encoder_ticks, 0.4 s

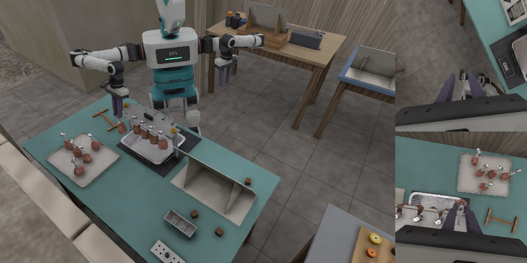R joints 116 65 -102 112 -90 98 95, 443 -359 262, 16 -19 -97, -76 -65 0, 24. L joints 110 65 -82 123 -68 107 -98, 341 269 300, 0 0 -100, 33 -94 0, 38. Torso joints 389. Base. Camera 1490 -156 1091, -69 16 -70, 23 97 -1
3368,2791,884,3326,1026,3162,3124,24,3295,2782,1116,3446,1273,3261,928,38,389,0,0,2048

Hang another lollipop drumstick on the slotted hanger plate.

3371,2790,890,3359,1036,3170,3158,20,3295,2784,1116,3448,1273,3261,928,38,389,0,0,2048
